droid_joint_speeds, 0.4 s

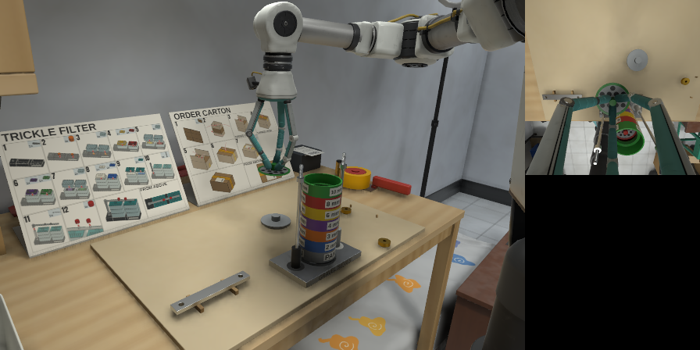R joints 56 72 -55 110 -99 95 5, 427 -334 1041, 1 0 -100, -87 -50 -1, 9, tips 0 -10 199, 10 6 199, -10 6 199. Torso joints 483. Base. Camera 204 441 1301, 29 -90 -33, -95 -31 2

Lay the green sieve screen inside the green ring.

[-0.15, 0.32, 0.02, 0.60, 0.11, -0.15, 0.34, 1.00, 0.000, 0.000, 0.000, 0.000, 0.000, 0.000, 0.000, 0.000, 0.000, 0.000, 0.000, 0.000, 0.000]
